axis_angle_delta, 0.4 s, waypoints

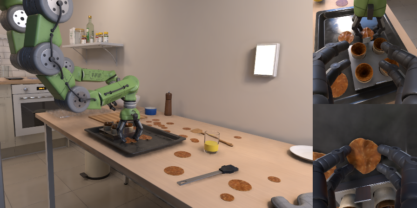R 457 -118 19, 0 0 -100, -96 28 0, 42, tips 19 -29 147, 18 29 147, -18 29 147, -18 -29 147. L 516 44 145, -23 -80 -56, -96 27 0, 52, tips 18 34 147, 18 -34 146, -18 -34 146, -18 34 146. Base. Camera -186 -1005 372, 67 73 -17, 74 -67 3

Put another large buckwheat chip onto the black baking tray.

right position: -0.1 -0.4 2.0; gripper: 4.1; thumb: 0.0 0.1 0.0; index: 0.0 -0.1 0.0; middle: 0.0 -0.1 0.0; ring: 0.0 0.1 0.0
left position: 0.0 0.0 0.0; gripper: 5.1; thumb: 0.0 0.0 0.0; index: 0.0 0.0 0.0; middle: 0.0 0.0 0.0; ring: 0.0 0.0 0.0
